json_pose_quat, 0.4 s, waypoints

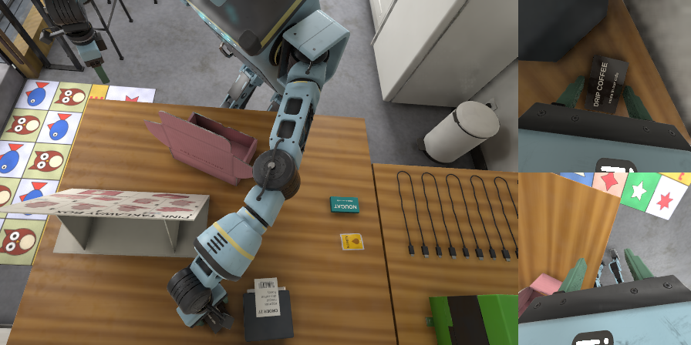R 470 -205 167, 0 -1 -100, -27 -96 1, 69. L 653 535 17, 0 27 -96, 100 -2 -1, 71. Base. Camera 604 565 889, -33 -25 -91, -73 68 8
{"right": {"position": [0.470, -0.205, 0.167], "rotation": [0.004, 0.991, -0.134, 0.001], "gripper": 0.069}, "left": {"position": [0.653, 0.535, 0.017], "rotation": [0.096, -0.709, -0.693, -0.094], "gripper": 0.071}, "base": [0.000, 0.000, 0.000]}

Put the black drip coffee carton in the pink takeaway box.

{"right": {"position": [0.470, -0.206, 0.166], "rotation": [0.008, 0.991, -0.131, 0.000]}, "left": {"rotation": [0.095, -0.711, -0.690, -0.096], "gripper": 0.065}}
